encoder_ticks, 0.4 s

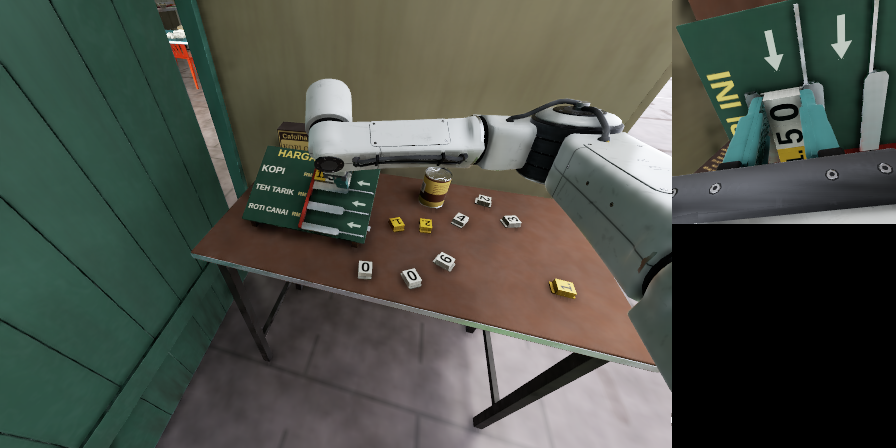R joints 71 83 -95 112 53 -96 15, 842 -291 124, 21 -45 -87, -37 78 -50, 31. Torso joints 303. Base. Head -49 43. Camera 497 133 477, 48 -55 -68, -75 -66 0
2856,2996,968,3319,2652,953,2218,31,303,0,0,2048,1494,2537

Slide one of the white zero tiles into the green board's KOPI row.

2857,2996,968,3320,2651,955,2218,48,303,0,0,2048,1495,2537
